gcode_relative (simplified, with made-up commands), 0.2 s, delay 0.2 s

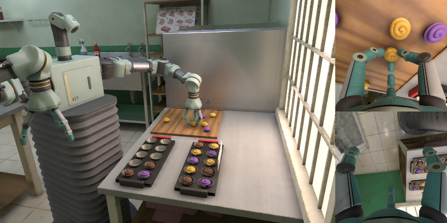R 331 -320 279, 0 0 -100, 37 93 0, 142, tips 0 -82 147, 71 41 147, -71 41 147. L 445 466 36, 0 0 -100, 95 -31 0, 32, tips 0 24 146, 21 -12 146, -21 -12 146. Base. Camera 1075 -744 623, -52 78 -35, 84 54 -5

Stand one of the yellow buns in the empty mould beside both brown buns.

T2 G91 G1 X-1.0 Y-20.6 Z22.4 A0.0 B0.0 C0.0 S17.5
